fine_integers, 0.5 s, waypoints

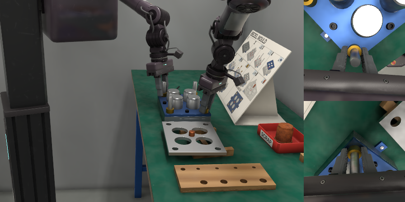R 464 -64 54, -9 18 -98, -90 -43 1, 26. L 402 133 54, 8 -18 -98, -91 -42 0, 26. Base. Camera -188 -948 488, 42 83 -36, 90 -44 4
46396,-6399,5370,-25606,16184,2594,2584,40239,13263,5354,25500,-16204,2524,2580,0,0,0

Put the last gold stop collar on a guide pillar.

46397,-6445,5299,-25610,16196,2606,3981,40238,13301,5385,25559,-16240,2451,3685,-4,1,3
